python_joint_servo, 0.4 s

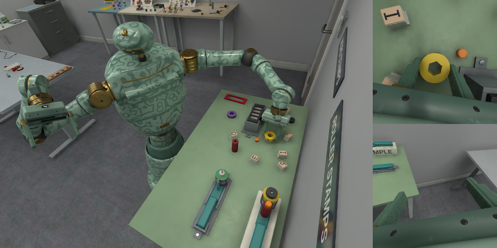R joints 12 76 61 138 -132 118 -32, 377 -402 386, 87 2 -49, 25 -88 40, 110. L joints 96 65 -96 81 -98 79 -75, 553 400 35, 14 -29 -95, -91 -42 -1, 51. Torso joints 270. Base. Camera 962 -195 805, -66 27 -70, 48 87 -12
right.servo_j([0.216, 1.334, 1.073, 2.402, -2.299, 2.060, -0.567])
right.gripper.move(0.110)
left.servo_j([1.670, 1.129, -1.682, 1.411, -1.709, 1.381, -1.317])
left.gripper.move(0.051)
torso.move(0.270)
base.move(0.000, 0.000, 0.000)

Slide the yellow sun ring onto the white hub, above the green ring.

left.servo_j([1.760, 1.042, -1.651, 1.528, -1.791, 1.460, -1.091])
left.gripper.move(0.047)
